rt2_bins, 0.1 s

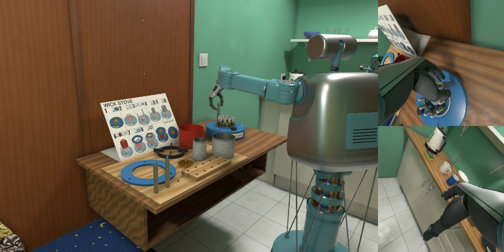R 423 -521 283, 0 0 -100, 88 -48 0, 96, tips 15 -12 123, 21 106 124, 4 106 125. L 604 385 169, 7 -38 -92, 16 -91 38, 33, tips 15 -23 124, 21 -70 125, 4 -71 126. Base. Camera -1010 933 538, 94 -21 -29, -21 -98 2

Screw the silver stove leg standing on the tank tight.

0 128 128 128 128 128 128 0 128 128 128 128 128 128 128 128 128 127 128 129 128 128 170 195 128 128 128 128 128 128 128 128 128 128 128 128
